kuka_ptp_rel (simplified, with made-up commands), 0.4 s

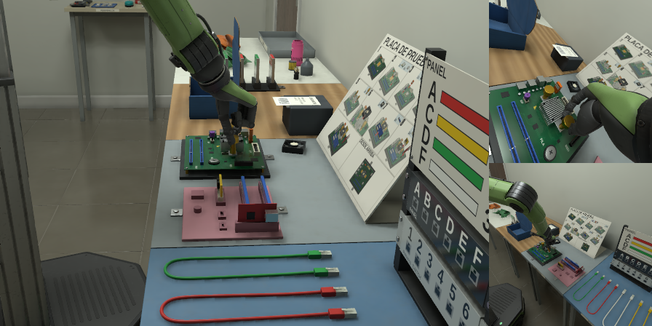R joints -55 91 104 -7 83, 348 -433 872, -3 2 -100, 98 18 -2, 0, tips 3 37 124, 28 59 126, 7 44 70, -10 41 62. Torso joints 778. Base. Camera -95 -1434 1273, 39 83 -39, 91 -42 2

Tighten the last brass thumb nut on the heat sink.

PTP_REL {A1 0.01, A2 -0.04, A3 0.06, A4 -0.07, A5 -0.05}
SET_thumb({thumb_x 3.6, thumb_y 0.5, thumb_z -2.7})
SET_index({index_x -4.4, index_y 1.3, index_z -1.3})
